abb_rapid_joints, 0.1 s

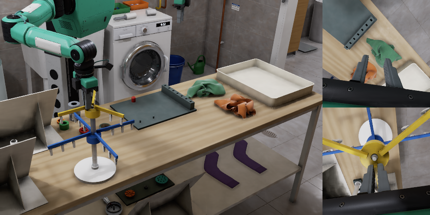R joints 91 69 -91 66 -89 90 -68, 606 -656 314, 1 1 -100, 91 -43 0, 7. L joints 97 43 -81 107 99 -102 -104, 547 187 429, 0 0 -100, -18 98 0, 31. Torso joints 760. Base. Camera 1459 -1650 1017, -42 77 -48, 87 50 4
T_ROB_R: MoveAbsJ [91.0,69.3,-90.5,66.3,-89.3,89.7,-67.8], vmax, fine, tool0;
T_ROB_R: g_MoveTo 6.8;
T_ROB_L: MoveAbsJ [96.9,43.0,-80.6,107.1,98.9,-102.0,-104.3], vmax, fine, tool0;
T_ROB_L: g_MoveTo 30.8;
Set_torso [760.0];
Set_base [0.0,0.0,0.0];

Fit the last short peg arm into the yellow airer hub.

T_ROB_R: MoveAbsJ [90.4,69.4,-90.6,66.4,-89.2,89.1,-67.8], vmax, fine, tool0;
T_ROB_R: g_MoveTo 0.0;
Set_base [-0.1,0.0,0.0];
